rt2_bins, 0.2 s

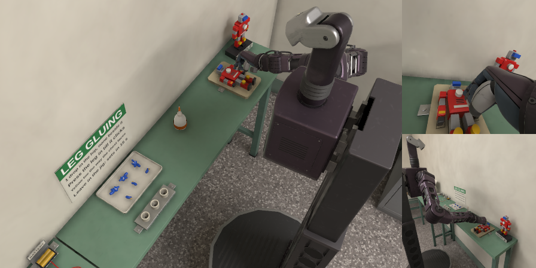R 408 -432 73, 48 16 -86, 75 -58 31, 0, tips 18 37 68, 14 40 105, 5 37 62, -8 33 56, -19 33 50. Base. Camera -13 645 1228, 27 -51 -81, -88 -47 0

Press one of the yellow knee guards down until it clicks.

0 109 126 127 128 128 128 255 128 128 128 128 128 128 128 128 128 128 128 128 128 128 128 128 128 128
